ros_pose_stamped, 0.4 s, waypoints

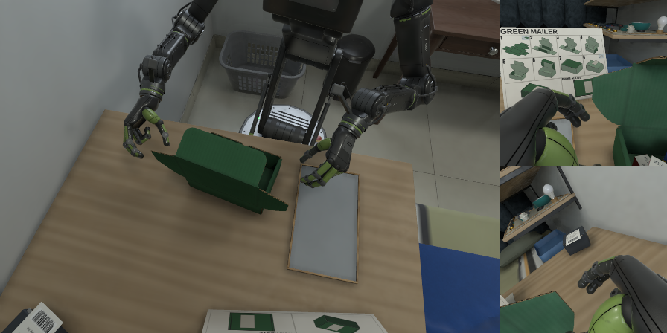R 628 -237 171, 55 72 -43, 79 -61 0, 57, tips 15 11 124, 23 82 126, 6 83 125, -10 41 66, -22 39 60. L 528 155 163, 40 -56 -72, -91 -35 -24, 57, tips 15 -11 124, 24 -83 125, 7 -83 125, -10 -40 66, -21 -39 59. Base. Camera 885 134 798, -43 -16 -89, -38 92 2
right_pose: {position: {x: 0.6284, y: -0.2368, z: 0.1711}, orientation: {x: -0.758, y: -0.373, z: -0.481, w: 0.237}}
right_gripper: {position: 0.0570}
right_thumb: {thumb_x: 0.0146, thumb_y: 0.0106, thumb_z: 0.1242}
right_index: {index_x: 0.0232, index_y: 0.0824, index_z: 0.1257}
right_middle: {middle_x: 0.0063, middle_y: 0.0828, middle_z: 0.1252}
right_ring: {ring_x: -0.0103, ring_y: 0.0406, ring_z: 0.0660}
right_little: {little_x: -0.0216, little_y: 0.0389, little_z: 0.0597}
left_pose: {position: {x: 0.5282, y: 0.1547, z: 0.1627}, orientation: {x: 0.739, y: -0.561, z: 0.357, w: 0.110}}
left_gripper: {position: 0.0568}
left_thumb: {thumb_x: 0.0146, thumb_y: -0.0110, thumb_z: 0.1244}
left_index: {index_x: 0.0236, index_y: -0.0829, index_z: 0.1254}
left_middle: {middle_x: 0.0067, middle_y: -0.0829, middle_z: 0.1254}
left_ring: {ring_x: -0.0101, ring_y: -0.0400, ring_z: 0.0661}
left_little: {little_x: -0.0215, little_y: -0.0392, little_z: 0.0595}
base: {forward: 0.0000, left: 0.0000, turn_left: 0.000}

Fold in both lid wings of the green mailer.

right_pose: {position: {x: 0.6282, y: -0.2368, z: 0.1713}, orientation: {x: -0.757, y: -0.373, z: -0.481, w: 0.237}}
right_gripper: {position: 0.0566}
right_thumb: {thumb_x: 0.0147, thumb_y: 0.0109, thumb_z: 0.1250}
right_index: {index_x: 0.0232, index_y: 0.0825, index_z: 0.1257}
right_middle: {middle_x: 0.0062, middle_y: 0.0825, middle_z: 0.1253}
right_little: {little_x: -0.0214, little_y: 0.0389, little_z: 0.0599}
left_pose: {position: {x: 0.5619, y: 0.1634, z: 0.1700}, orientation: {x: 0.774, y: -0.385, z: 0.468, w: 0.184}}
left_gripper: {position: 0.0572}
left_thumb: {thumb_x: 0.0147, thumb_y: -0.0109, thumb_z: 0.1244}
left_index: {index_x: 0.0236, index_y: -0.0831, index_z: 0.1254}
left_middle: {middle_x: 0.0067, middle_y: -0.0830, middle_z: 0.1254}
left_ring: {ring_x: -0.0102, ring_y: -0.0399, ring_z: 0.0655}
left_little: {little_x: -0.0210, little_y: -0.0392, little_z: 0.0589}
base: {forward: 0.0002, left: -0.0001, turn_left: 0.000}
